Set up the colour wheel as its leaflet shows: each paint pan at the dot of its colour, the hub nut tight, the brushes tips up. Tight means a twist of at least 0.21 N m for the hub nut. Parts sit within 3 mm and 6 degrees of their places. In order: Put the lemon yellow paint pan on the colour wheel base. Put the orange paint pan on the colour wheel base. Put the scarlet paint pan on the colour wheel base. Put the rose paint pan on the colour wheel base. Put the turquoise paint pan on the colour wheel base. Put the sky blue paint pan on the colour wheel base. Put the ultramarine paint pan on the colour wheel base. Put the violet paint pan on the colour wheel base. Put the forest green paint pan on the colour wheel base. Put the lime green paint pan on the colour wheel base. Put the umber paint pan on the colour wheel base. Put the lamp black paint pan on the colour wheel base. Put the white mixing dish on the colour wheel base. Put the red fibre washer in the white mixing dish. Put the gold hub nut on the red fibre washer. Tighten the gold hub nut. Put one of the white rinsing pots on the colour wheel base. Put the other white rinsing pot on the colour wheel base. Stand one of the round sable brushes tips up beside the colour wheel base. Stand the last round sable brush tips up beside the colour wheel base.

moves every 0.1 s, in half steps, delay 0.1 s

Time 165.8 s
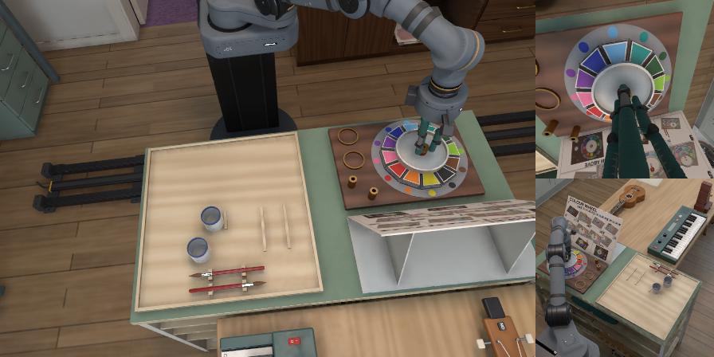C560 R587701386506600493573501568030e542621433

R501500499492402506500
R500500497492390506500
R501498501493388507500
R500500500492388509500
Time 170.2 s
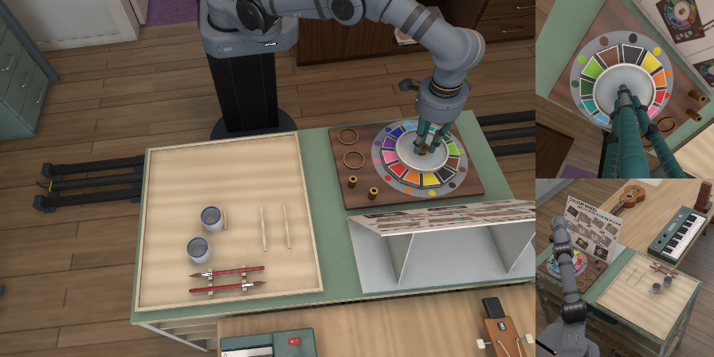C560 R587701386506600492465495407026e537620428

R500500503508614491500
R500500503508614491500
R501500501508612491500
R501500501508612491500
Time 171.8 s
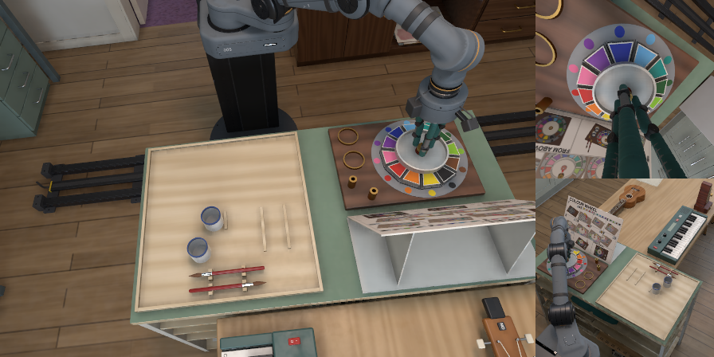C560 R587701386506600493547504588026e542621433

R501498499504562493500
R501498499501534496500
hold
hold
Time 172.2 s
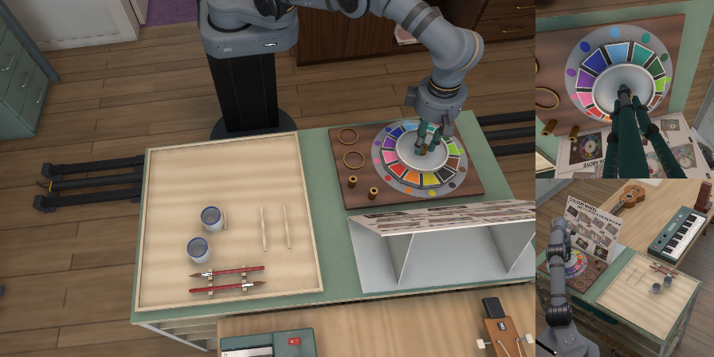C560 R587701386506600492578500563026e542622434

hold
R501498499500482500510
R501498499499462501509
R500500500494430503500
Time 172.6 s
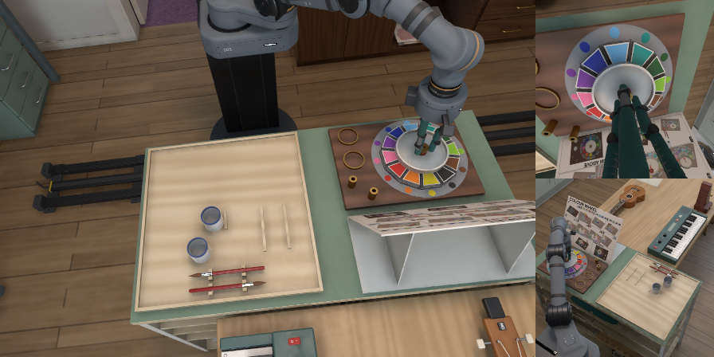C560 R587701386506600493572501570031e542622433

R500502500492402506500
R500500500492390509500
R500500500492388509500
R500500500493388507500
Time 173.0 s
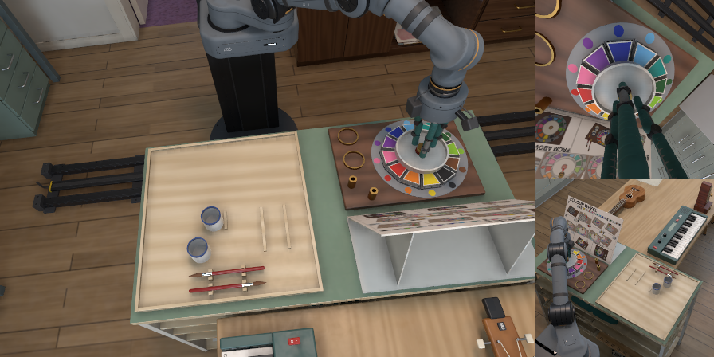C560 R588701386506600492508507599035e541620432

R499500501493388507500
R500500500493388507500
R500500500493388507500
R500500500493388507500
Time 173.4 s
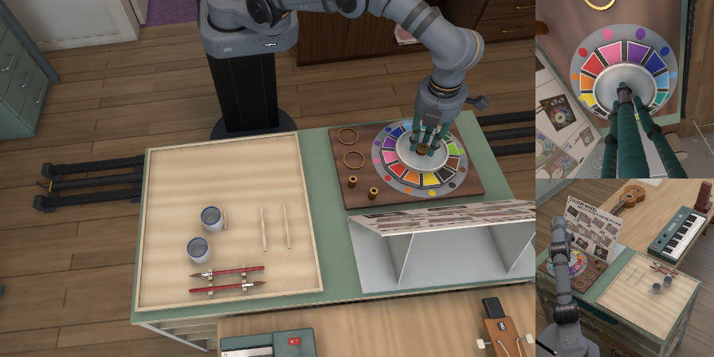C560 R588701386506600493431510572035e539619430

R500500500493388507500
R500500500493388507500
R500500500493388507500
R500500500493388507500
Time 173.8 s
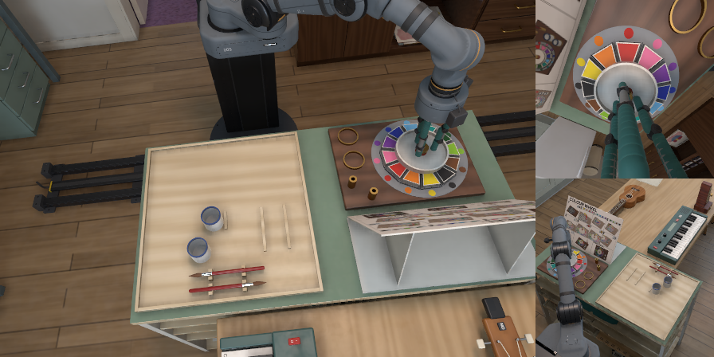C560 R588701386506600493400506496035e538620429

R500500500493388507500
R500500500492388506500
R500500500492386506500
R500500500492388509500
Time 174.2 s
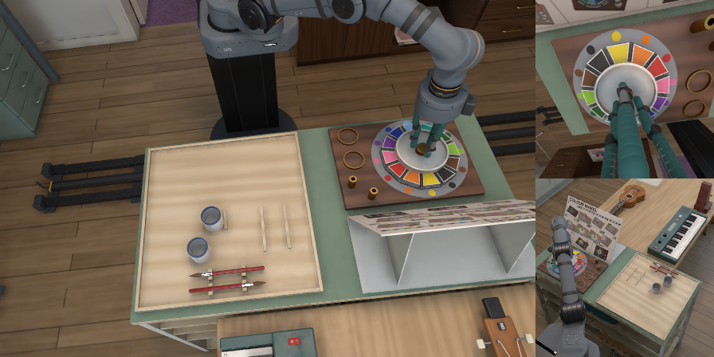C560 R588701386507599492436498423035e537620428

R500502500492388509500
R500502500493388507500
R499500499493388507500
R500498500492388509500
